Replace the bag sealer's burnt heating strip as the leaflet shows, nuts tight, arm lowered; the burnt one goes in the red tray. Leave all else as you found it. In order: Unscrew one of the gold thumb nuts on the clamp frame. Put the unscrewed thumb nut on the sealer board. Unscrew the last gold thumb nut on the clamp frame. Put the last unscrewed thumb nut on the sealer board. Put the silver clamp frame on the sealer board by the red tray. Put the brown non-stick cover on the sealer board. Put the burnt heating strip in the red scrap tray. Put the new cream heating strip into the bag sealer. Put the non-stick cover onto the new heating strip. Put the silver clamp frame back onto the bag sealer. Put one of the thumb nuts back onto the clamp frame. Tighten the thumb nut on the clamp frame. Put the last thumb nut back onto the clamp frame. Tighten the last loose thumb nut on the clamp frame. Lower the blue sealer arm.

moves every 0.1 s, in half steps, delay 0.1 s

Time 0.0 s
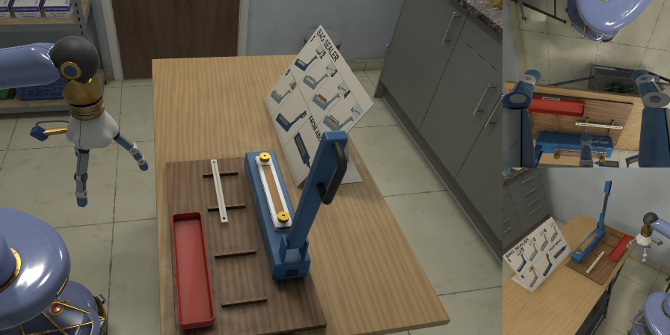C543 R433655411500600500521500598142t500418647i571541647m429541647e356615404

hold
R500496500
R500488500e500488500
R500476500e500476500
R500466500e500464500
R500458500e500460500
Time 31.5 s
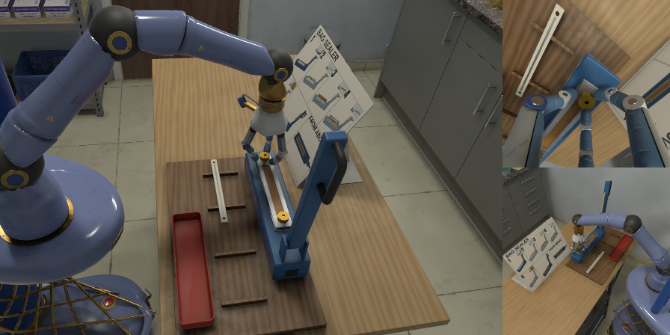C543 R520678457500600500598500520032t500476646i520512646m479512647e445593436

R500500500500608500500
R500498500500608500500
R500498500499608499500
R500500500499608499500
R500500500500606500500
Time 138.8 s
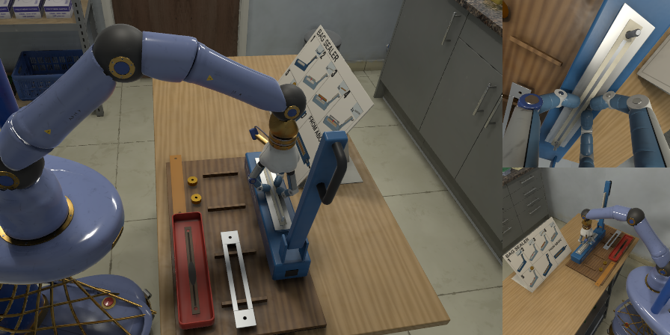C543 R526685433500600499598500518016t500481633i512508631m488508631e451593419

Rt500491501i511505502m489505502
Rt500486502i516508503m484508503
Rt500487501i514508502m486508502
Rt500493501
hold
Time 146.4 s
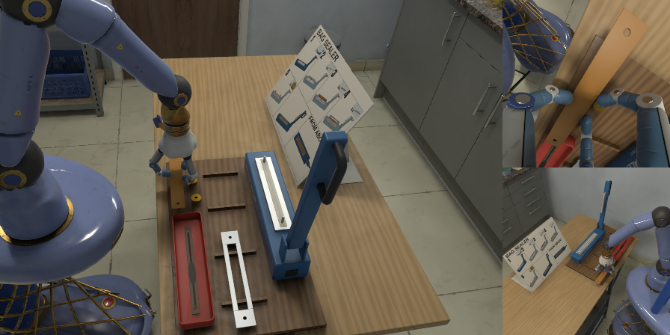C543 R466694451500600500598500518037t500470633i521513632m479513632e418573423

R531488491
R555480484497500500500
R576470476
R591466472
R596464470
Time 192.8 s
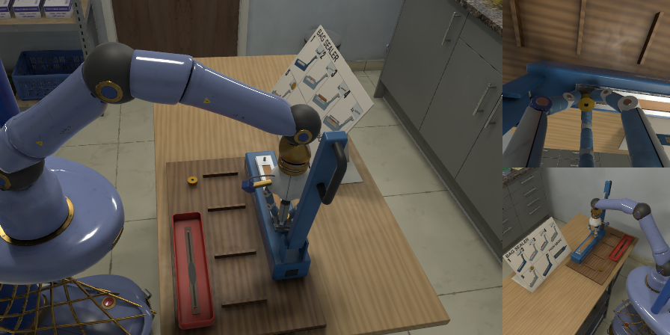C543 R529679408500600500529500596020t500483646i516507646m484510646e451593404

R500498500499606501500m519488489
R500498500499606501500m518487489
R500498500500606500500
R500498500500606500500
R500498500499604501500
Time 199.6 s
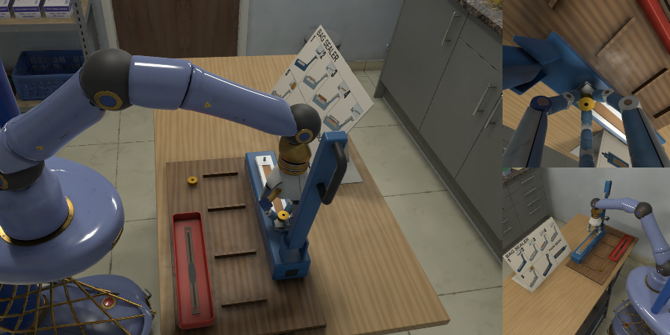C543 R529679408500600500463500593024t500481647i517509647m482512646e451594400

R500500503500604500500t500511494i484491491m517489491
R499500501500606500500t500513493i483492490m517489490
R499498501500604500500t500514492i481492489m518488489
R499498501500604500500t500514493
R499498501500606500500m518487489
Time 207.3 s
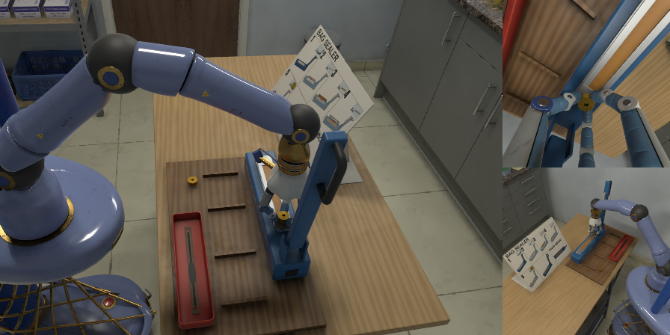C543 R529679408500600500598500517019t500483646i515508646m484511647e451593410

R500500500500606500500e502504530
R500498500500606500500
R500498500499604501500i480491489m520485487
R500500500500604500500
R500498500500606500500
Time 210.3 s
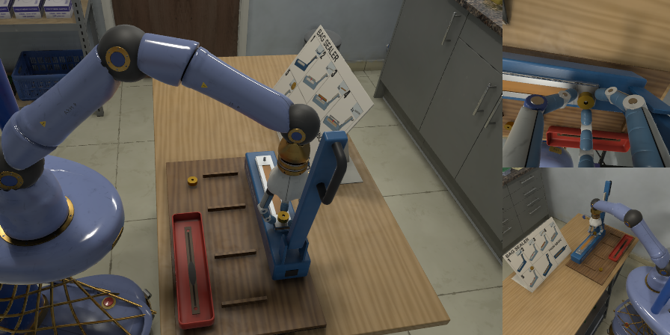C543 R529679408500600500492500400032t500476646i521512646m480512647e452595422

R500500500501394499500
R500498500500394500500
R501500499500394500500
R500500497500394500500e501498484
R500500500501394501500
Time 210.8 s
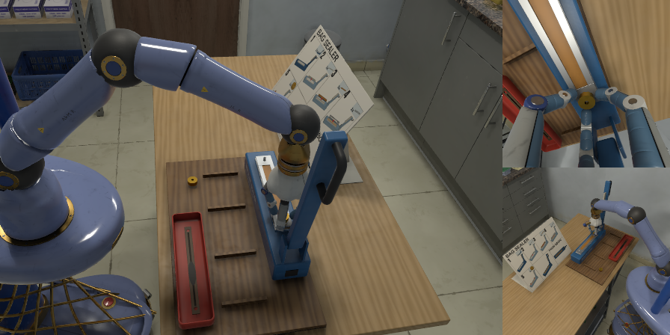C543 R529679408500600500580500440032t500476646i521512646m480512647e451594416

R501500501501394501500
R501500499501394499500
R500498500501394499500
R500498500500394500500
R501500501500394500500
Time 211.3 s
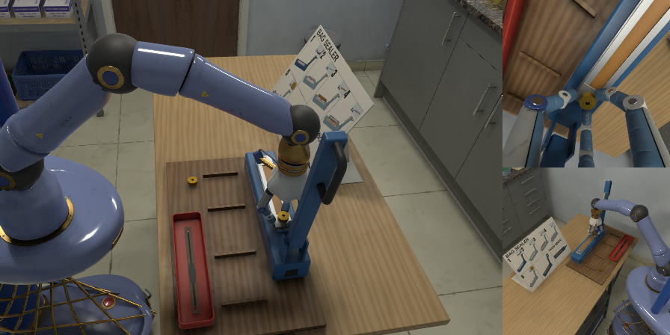C543 R529679408500600500594500535032t500476646i521512646m480512647e451593410

R500500500500394500500
R500500500500394500500
R499500501501396501500
R499500501501396501500
R500500500501394499500
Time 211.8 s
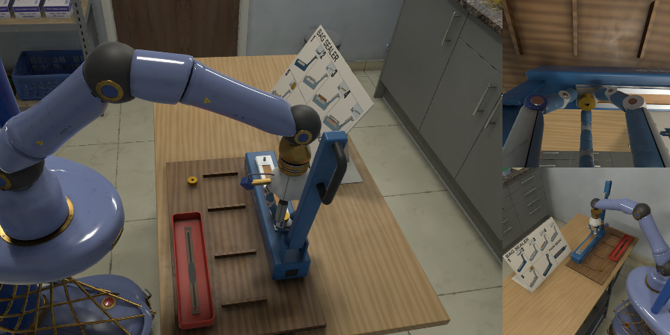C543 R529679408500600500521500598032t500476646i521512646m480512647e451594404

R500500500501394499500
R499498501500402500500
R500498500500438500500
hold
R500500500
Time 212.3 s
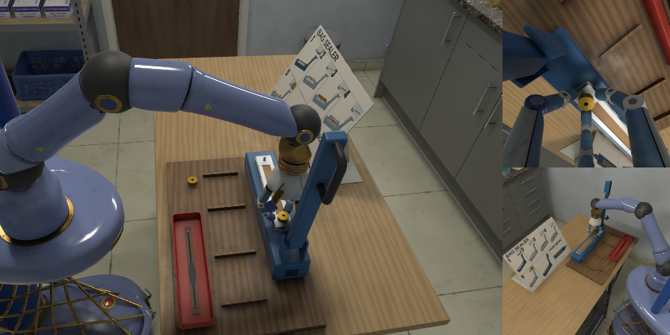C543 R529679408500600500446500584032t500476646i521512646m480512647e451595399

hold
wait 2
R500500500500502500500t500505500i496498500m504497500
R500500500500504500500
R500500500500504500500t500505500i496498500m504497500
R500498500500506500500t500505500i496498500m501500500
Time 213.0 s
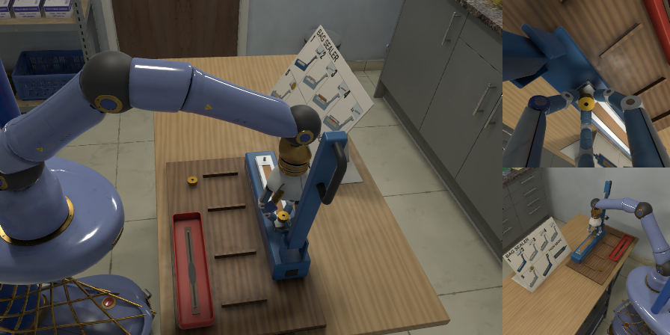C543 R529679408500600500448500585025t500480647i518510647m482510647e451595399

R499498499500514500500t500499500i496498500
R497500500500528500500t500503499i496498499m505497498
R499500501500560500500t500509496i490494495m513492494
R500500500500590500500t500513494i486492491m516490491
R499500501499602501500t500513494i485492491m517489491
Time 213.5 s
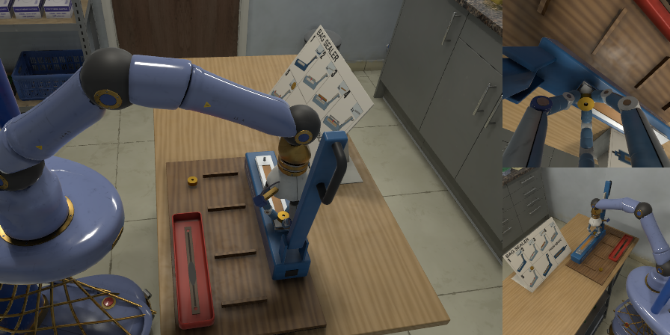C543 R529679408500600500480500598021t500482647i516508646m484510647e451594400

R499498501499606501500t500514493i483491490m518488489
R499498501500606500500t500516492i482491489m520487488
R499498501500606500500m519487488
R499498501500606500500
R499498501499604501500
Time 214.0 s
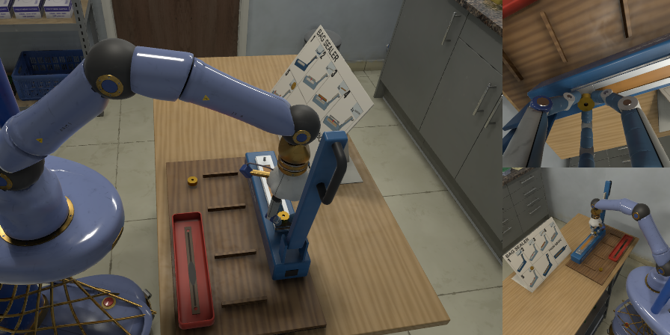C543 R529679408500600500572500570019t500483646i515508646m484510646e451593406

R499498501499604501500
R499498501500606500500
R500498500500606500500
R500498500500604500500
R500498500500604500500
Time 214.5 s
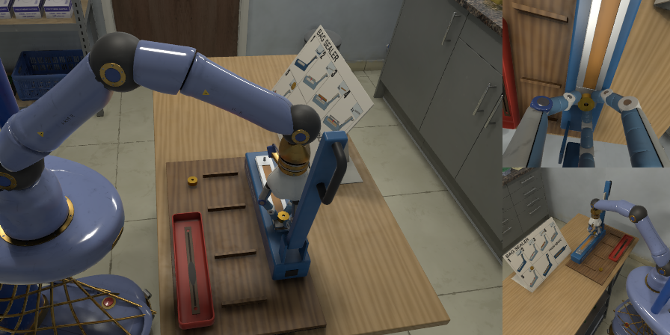C543 R529679409500600500598500478019t500483646i515508646m485510646e451593412

R500498500500606500500e502504530
R500498500500606500500
R500498500499606501500
R500498500499606501500
R500498500499604499500i481491489m518486488
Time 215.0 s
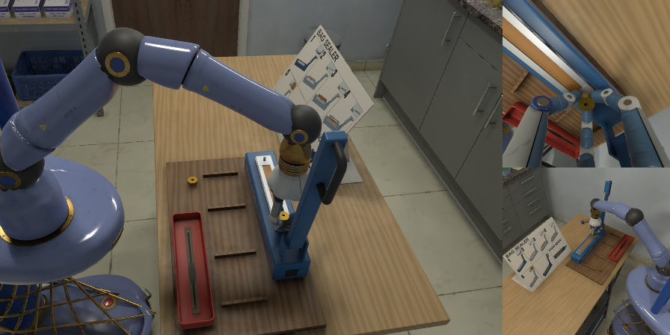C543 R529679409499600500534501406019t500483646i515508646m485510646e452595419

R500498500499604499500
R499498499500606500500
R499498499500606500500
R499498499500604500500
R499498501499604501500
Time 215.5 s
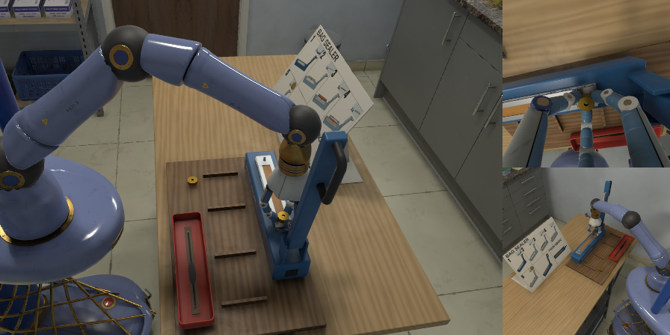C543 R529679408500600501440500420019t500483646i515508646m485510646e452596425

R499498501499598501500
R499498501500562500500
hold
hold
hold
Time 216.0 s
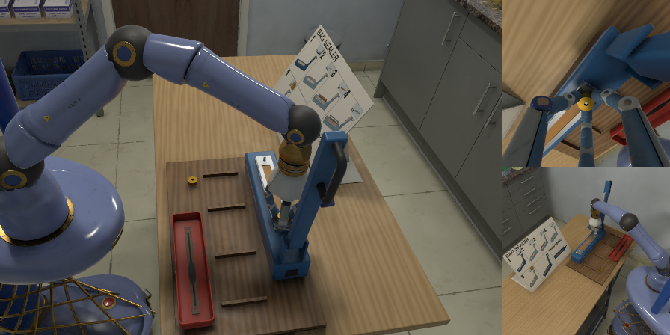C543 R529679408500600501406500465019t500483646i515508646m485510646e453598428

Rt500508497i490496496m510492495
R499498501500494500500t500499500i499500500m501500500
R499498501500486500500i501500500m499500500
R500498500500474500500t500499500i501501500m499501500
R499500499500444500500t500499499i501501499m498501499
R499500499500414500500t500498499i501501499m498501499
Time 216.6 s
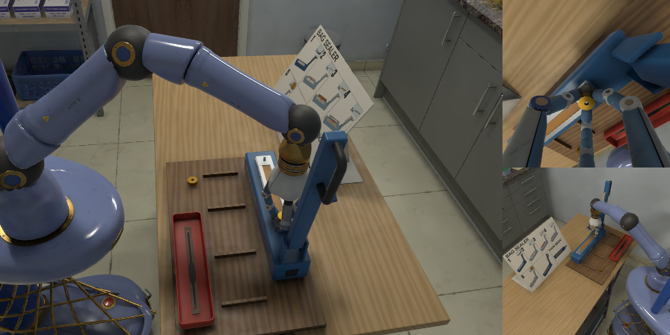C543 R529679408500600500413500451024t500480647i517510647m483511647e453598428

R499500499500398500500t500497499i502501499m497502499
R499500499500396500500m498501500
R499498499500396500500t500498501
R499498499501398499500i502501501m499500501
R499500499501398499500
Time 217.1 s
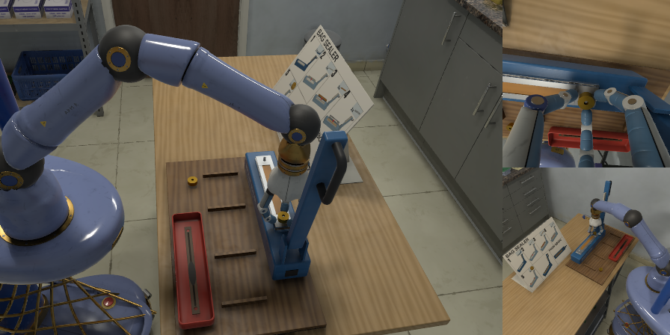C543 R529679408500600500490500401030t500477646i519511646m480512646e452595422

R499500499500398500500
R501500499500396500500
R501500499500396500500
R500498500501398501500
R500498500501398501500
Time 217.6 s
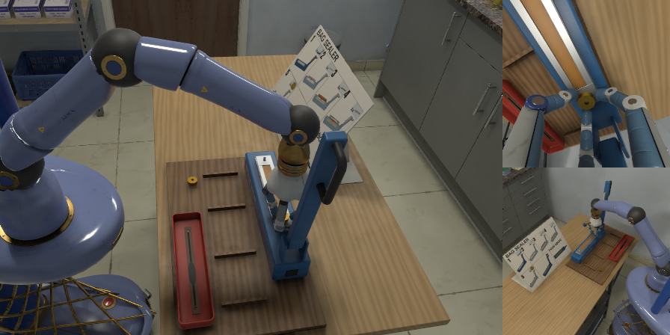C543 R529679408500600500577500436032t500476647i521512646m479512647e451594416

R500500500500396500500e500498486
R500500500500396500500
R501500501500398500500
R501500499501398499500
R500498500503398500500
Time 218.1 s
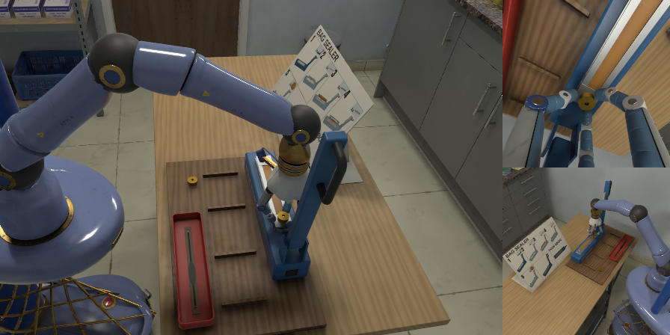C543 R529679408500600500596500527032t500476647i521512647m480512647e451593411

R499498501500398500500
R500500500500396500500
R500500500500404500500
R500500500500440500500
hold
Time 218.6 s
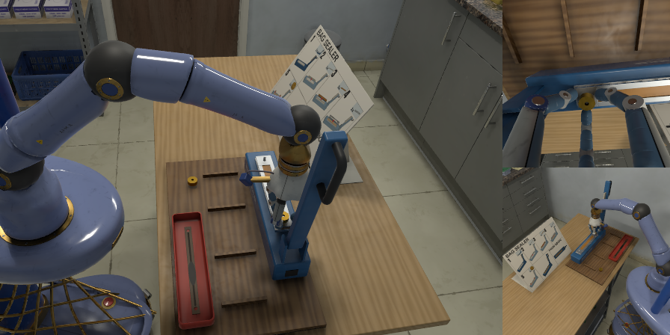C543 R529679408500600500537500593032t500476647i521512647m480512647e451594405

hold
hold
R500500500500502500500t500503500i498499500m503498500
R500500500500504500500t500505500i496498500m504497500
R500500500500504500500t500505500m505497500
R500500500500506500500t500505500i496497500m505497500
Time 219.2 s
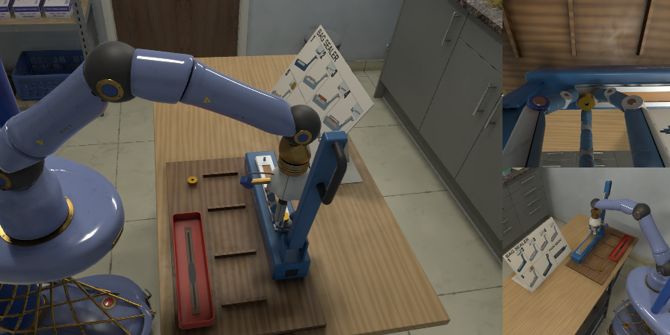C543 R529679408500600500535500594027t500479647i519511647m482511647e451594405

R500498500500514500500t500501500i496497500m501499500
R499500501500528500500t500508496i490494495m511493494
R499500501500558500500t500517491i479489487m521487486
R499500499500586500500t500518490i478489486m522486485
R499498499500598500500
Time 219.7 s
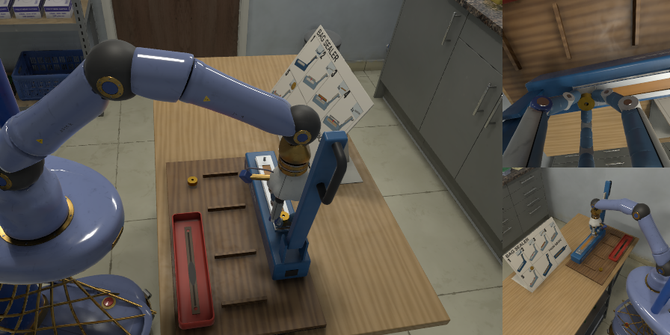C543 R529679408500600500558500582021t500482646i516508646m484510647e451593406

R500498500500600500500t500519490i476489485m524485484
R499498501500600500500t500520489i473488483m526483482
R499498501499600501500t500522488i471488481m527483480
R500498500499600501500t500521488
R500498500500600500500i471489481m527482480
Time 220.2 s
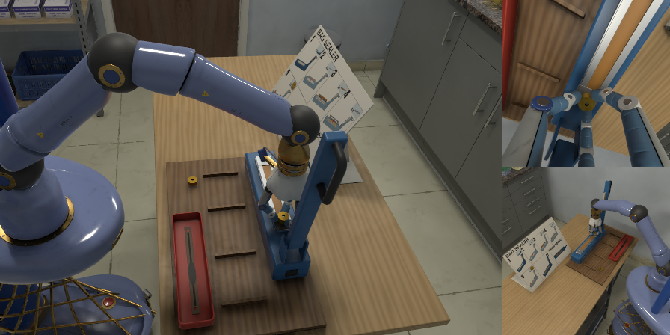C543 R529680408500600500600500502019t500483646i516507646m485510646e451593412

R500498500500600500500
R500498500500600500500
R501498499500600500500
R501498499500600500500
R500498497499600501500
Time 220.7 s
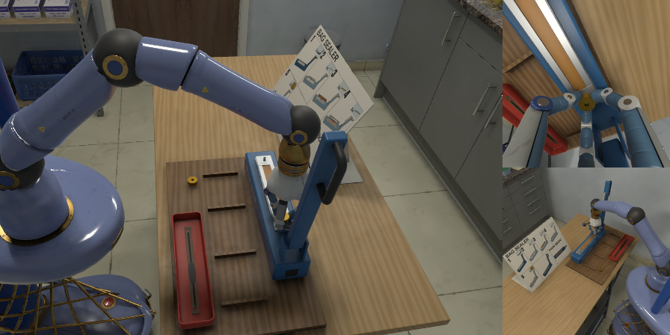C543 R529680409500600501560501420019t500483646i516507646m484509646e452594417

R499498499497594500500
R499496499499558499500i471490481
R499496499500520500500t500519490i473492484m523482483
Rt500516492i476495487m518484487
Rt500518491i474493485m521482485
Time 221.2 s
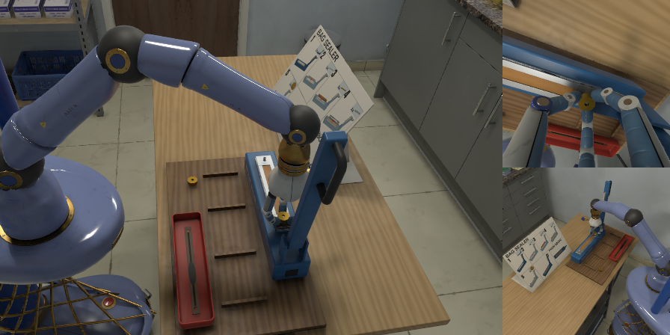C543 R529680409500600500501500400019t500483646i516507646m486510646e452595421

R499498499500502500500t500521488i470490481m525480480
R500498500500516500500
R500498500500532500500i471490481
R499498499500552500500e502504518
R499498499500562500500
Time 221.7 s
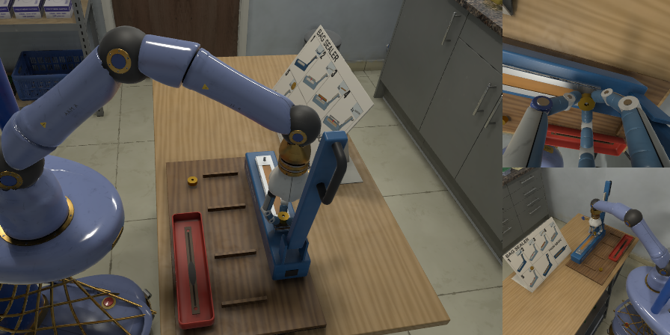C543 R529680409500600500489500401019t500483646i516509646m485510646e452595421

R500498500500542500500
R500496497500516500500
Rm524479481
hold
Rt500516492i478491488m520485487
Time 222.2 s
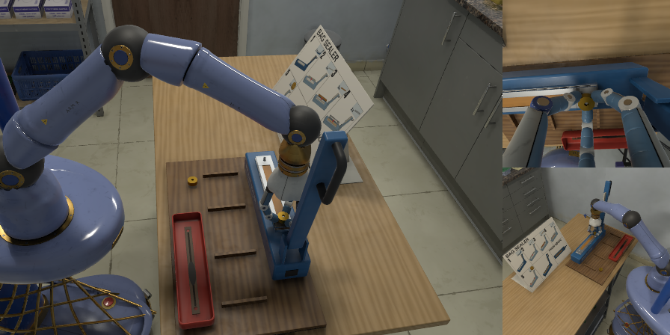C543 R529680408500600501460501408019t500483646i516508646m486510646e452596424

Rt500506498i492497497m507494497
Rt500499500i500501500m499500500
Ri501501500m499500500
R500498500t500499499i501502499m499501499
Rt500499499i501502499m498501499
Rt500496500i504503500m495502500
Rt500495500
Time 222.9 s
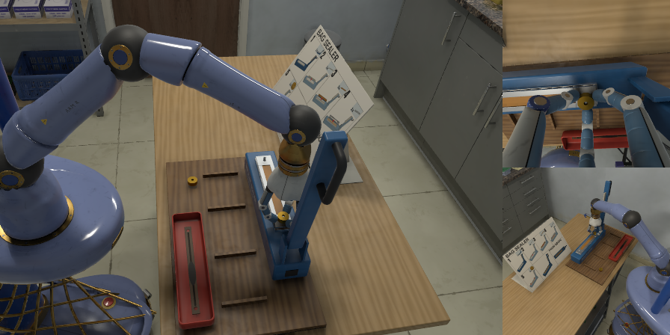C543 R529679408500600501460500408025t500479646i518510645m483512646e452596424

Ri503502501m496501500
Rm498500500
hold
Ri501501500
R500496500
R500488500
R497478503500496500500
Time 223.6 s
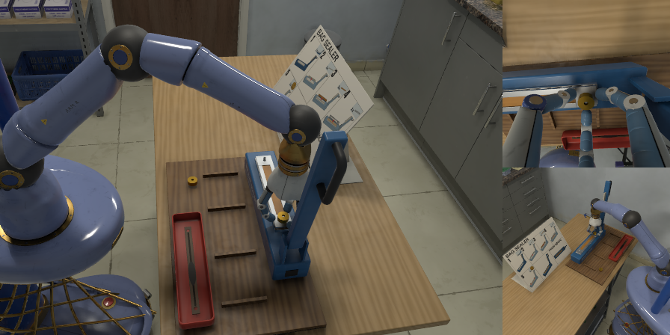C543 R529679408500600501460500408035t500475646i522512646m479513646e452596424

R485472513500478500500
R466474526500454500500
R444486543500428500500
R430498555500406500500
R425506561499396501500
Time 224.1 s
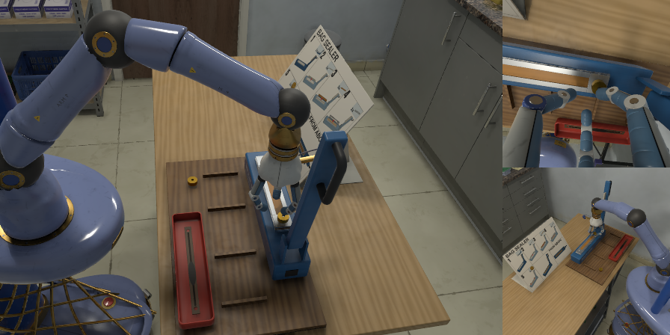C543 R522674414500600501492501400035t500475646i522513646m479513646e445588425

R425510561499394501500
R425516561501394501500
R426524559501394501500
R427530558500394503500
R427532558500394503500
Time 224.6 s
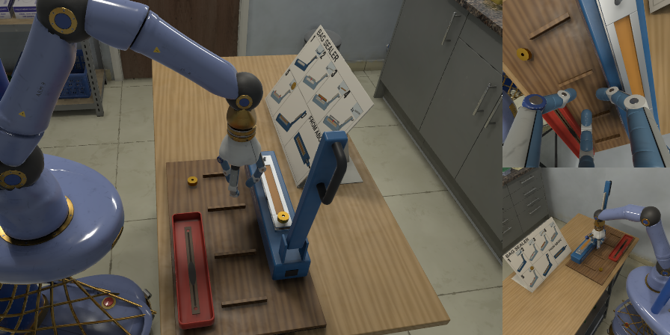C543 R502678430501600500580499439035t500475646i522513646m479513646e429578424

R427532558501394501500
R427534558501394501500
R430532555501398501500
R436530552501406501500
R451522539500428500500
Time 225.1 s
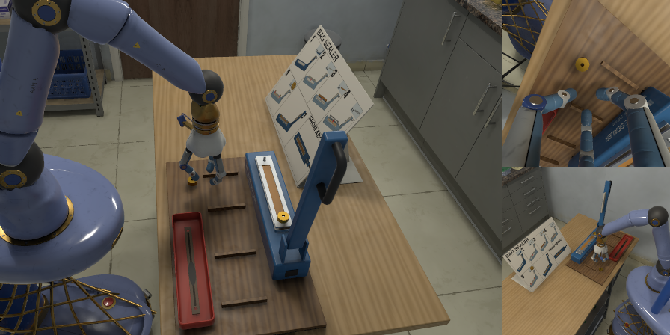C543 R482687446500600500594500534035t500475646i522513646m479513646e422574423

R468514525500454500500
R486506512501478501500
hold
R500500500
hold
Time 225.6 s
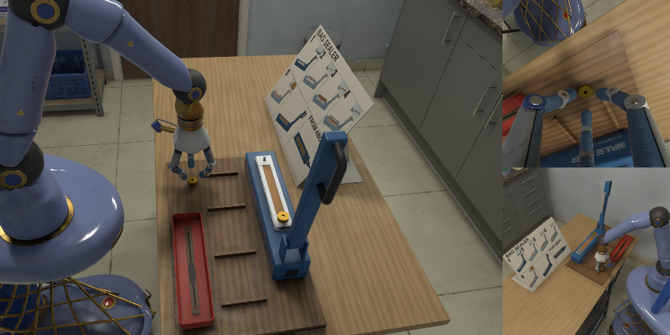C543 R474691452500600500574500568035t500475646i522513646m479513646e420574424

hold
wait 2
R499510499
R499520499
R499526499
R499526499
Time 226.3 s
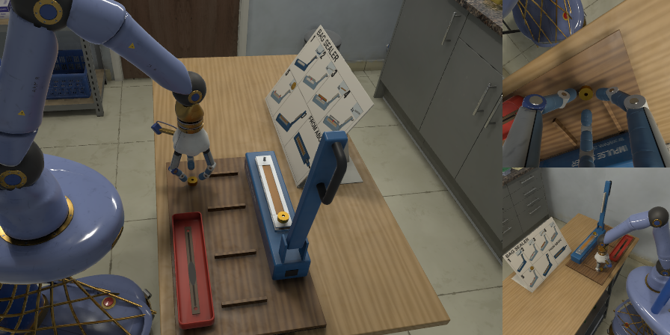C543 R474693452500600500574500567035t500475646i522513646m479513646e422575424

R499524499
R500520500
R500510500
hold
R500500500
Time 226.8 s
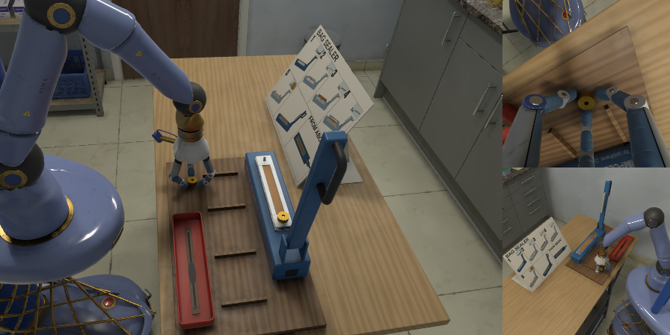C543 R474698452500600500574500567035t500475646i522513646m479513646e425576426

hold
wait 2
Rt500504500i496498500m503497500
hold
Rt500504500i496498500m504498500
Rt500504500i496498500m504498500
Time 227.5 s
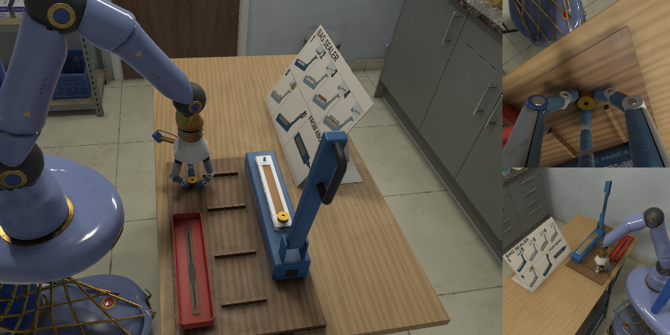C543 R474699452500600500574500567028t500478646i519511646m481511646e425576426

Rt500504500i496498500m504498500
Rt500504500i496498500m504498500
Rt500502499i496498498m504498498
Rt500508496i489493494m512493494
Rt500514493i482489489m518489489
Rt500515492i481489488m520489488
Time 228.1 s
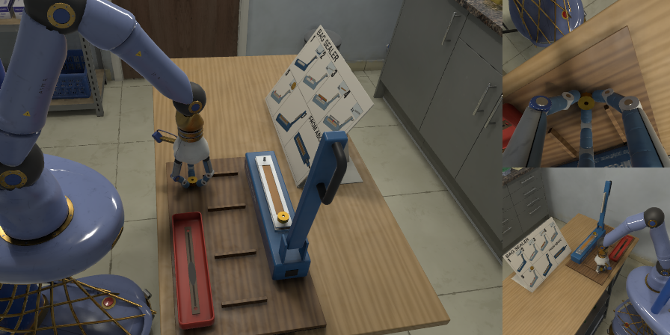C543 R474699452500600500574500567022t500481646i516509646m484510647e425576426

R500496500i481490489m519489489
R500488500m518489489
R500480500
R500470500
R500470500
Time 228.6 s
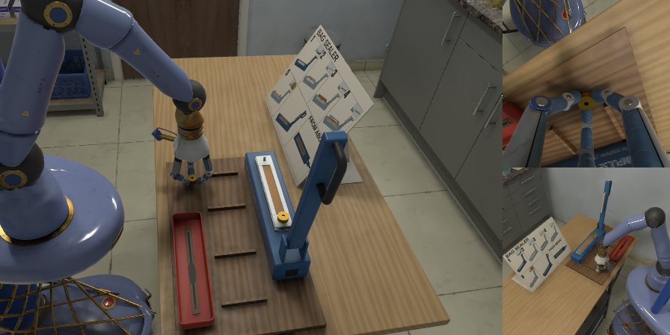C543 R474696452500600500574500567020t500482645i516508646m485510646e424576425

R500476500
R500486500
R500494500
Rm517488489
hold
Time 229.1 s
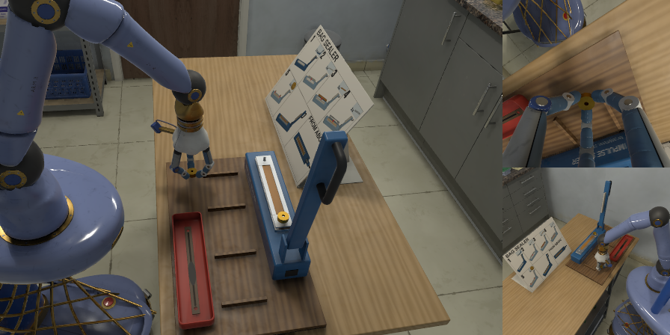C543 R474691452500600500574500567020t500482645i516508646m485510646e421574424

hold
hold
hold
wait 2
R511494500500478500500i480491489m517488489
R523486502500454500500
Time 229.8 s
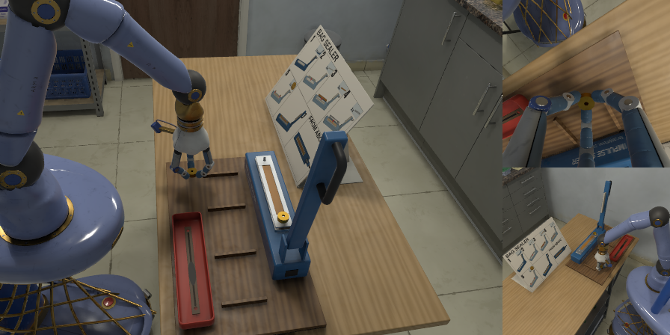C543 R474691452500600500572500569020t500482645i516509646m485509646e421574424

R535478504500432500500
R543472505500412500500
R550470506500404500500
R550468506500402500500e524512495
R550468506500402500500e524512495
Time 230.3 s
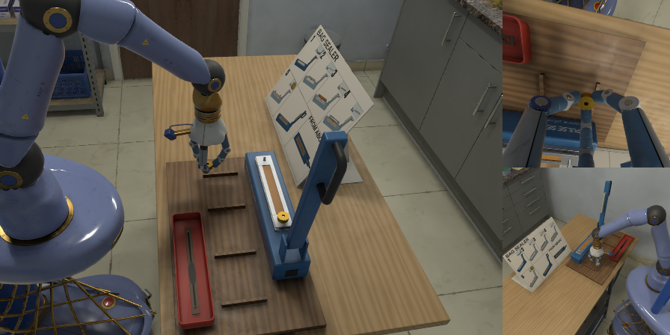C543 R485684453500600500506500600020t500482645i515509646m485509646e425576421

R550468506501402499500e527512492
R551470505501402499500
R550472506500400500500
R551474508500400500500
R552478506501402499500
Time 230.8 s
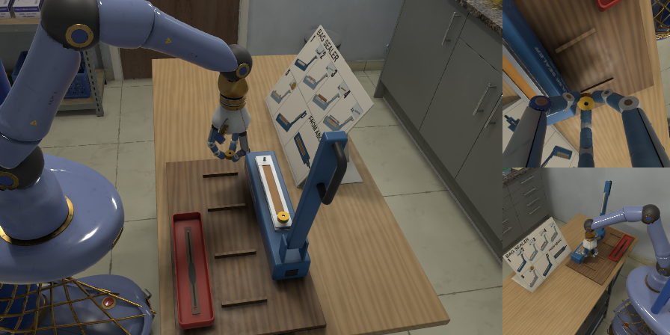C543 R499676455499600499423500564020t500482645i515509646m485509646e433580419

R554482505501402499500
R555484506501402499500
R557488508501402499500
R554490508501406499500
R544494506500422500500e545542482
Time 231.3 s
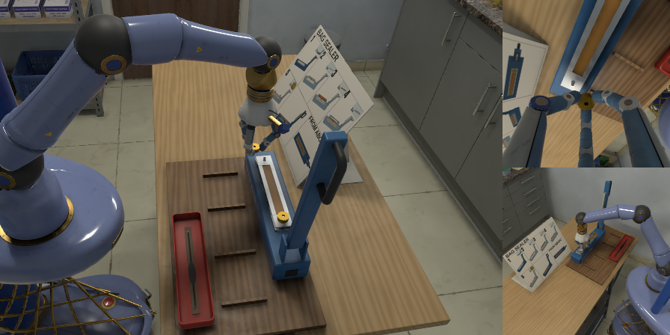C543 R514671457500600500403500477020t500482645i515509646m485509646e445588416

R530496507500444500500e553554454
R518496501501472499500e537542456
R508496497501492499500e512516479
hold
hold
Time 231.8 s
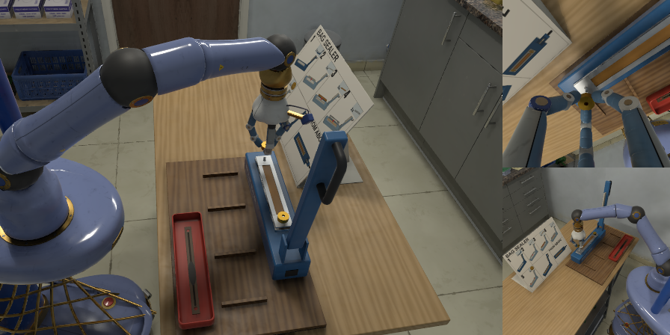C543 R520670457500600500416500445020t500482645i515509646m485509646e456598409

hold
hold
hold
R499510499
R499520499
R499520499
